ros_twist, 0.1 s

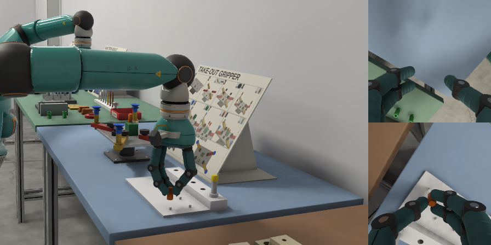R 504 -484 904, 1 1 -100, -73 68 0, 2, tips 0 -10 146, 12 9 147, -12 8 147. L 392 334 1005, 0 0 -100, -78 -63 0, 41, tips 0 30 145, 12 -29 146, -12 -29 146. Base. Camera 250 -1367 1217, 29 94 -19, 96 -29 5

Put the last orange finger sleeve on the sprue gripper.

right_twist: {linear: {x: -0.004, y: 0.183, z: 0.098}, angular: {x: 0.00, y: 0.00, z: 0.54}}
right_gripper: {position: 0.000}
right_thumb: {thumb_x: 0.000, thumb_y: 0.000, thumb_z: 0.000}
right_index: {index_x: 0.000, index_y: 0.000, index_z: 0.000}
right_middle: {middle_x: 0.000, middle_y: 0.000, middle_z: 0.000}
left_twist: {linear: {x: 0.000, y: 0.000, z: 0.000}, angular: {x: 0.00, y: 0.00, z: 0.00}}
left_gripper: {position: 0.041}
left_thumb: {thumb_x: 0.000, thumb_y: 0.000, thumb_z: 0.000}
left_index: {index_x: 0.000, index_y: 0.000, index_z: 0.000}
left_middle: {middle_x: 0.000, middle_y: 0.000, middle_z: 0.000}
cmd_vel: {linear: {x: 0.000, y: 0.000}, angular: {z: 0.00}}
